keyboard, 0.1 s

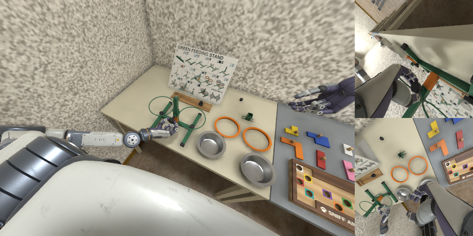R 414 308 299, -94 34 7, 34 94 -3, 32, tips 15 23 124, 24 70 126, 7 70 125, -10 40 66, -21 39 60. L -34 547 377, 45 0 89, -82 -39 42, 26, tips 14 -25 124, 24 -67 125, 6 -65 125, -10 -41 57, -22 -41 52. Base. Head 24 54. Camera 1493, 0 81 59, 100 0 0

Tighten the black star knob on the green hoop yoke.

L> r1 i2 j4 x15 thumb 0 2 0 index 0 -1 0 middle 0 -1 0
